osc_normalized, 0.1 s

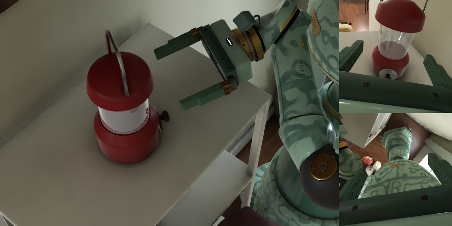R 283 -35 1471, 0 0 -100, 0 -100 0, 110. L 447 188 1300, 94 28 -19, 28 -96 -1, 110. Camera 484 789 2043, -3 -58 -82, -100 9 -3

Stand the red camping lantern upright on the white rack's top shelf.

done
